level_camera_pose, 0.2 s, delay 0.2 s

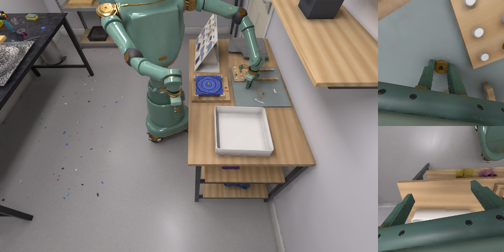R -77 784 659, 0 100 0, -17 0 99, 110. L 399 974 1029, -1 100 2, 63 -1 78, 25. Base. Camera 1797, -1 82 58, 100 2 0
R481696415500600500483500599110 L600744507499600502563499578025 B500500500

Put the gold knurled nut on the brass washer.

L592735507499600501559499581019
